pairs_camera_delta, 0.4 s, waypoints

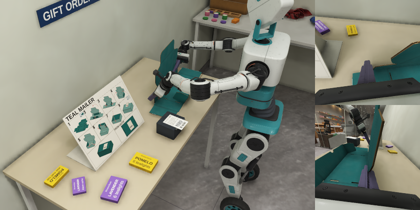R 99 -217 2012, -38 80 -47, -91 -25 32, 2. L -41 -40 1789, -47 40 79, 40 -70 60, 0. Base. Camera 1135, 0 -79 -62

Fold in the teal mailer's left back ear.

R: position x=+0 y=+0 z=+1 rotation rx=+0.0 ry=-0.1 rz=+0.3 grip=-2 | L: position x=+20 y=-24 z=+34 rotation rx=+0.5 ry=-1.6 rz=+1.1 | base forward=+0 left=+0 turn_left=+0.0
